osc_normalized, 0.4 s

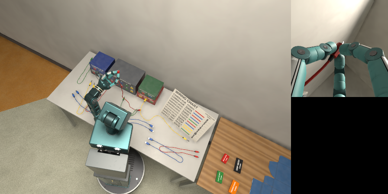R 413 70 1433, 38 -64 67, -89 -4 46, 9, tips 0 -15 152, 7 4 150, -13 7 152. Base. Camera -265 -141 2449, 47 0 -88, 15 -99 8

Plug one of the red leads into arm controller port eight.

[-0.041, -0.011, 0.314, 0.003, -0.047, -0.027, 1.00, 0.000, 0.000, 0.000, 0.000, 0.000, 0.000, 0.000, 0.000, 0.000, 0.000, 0.000, 0.000]
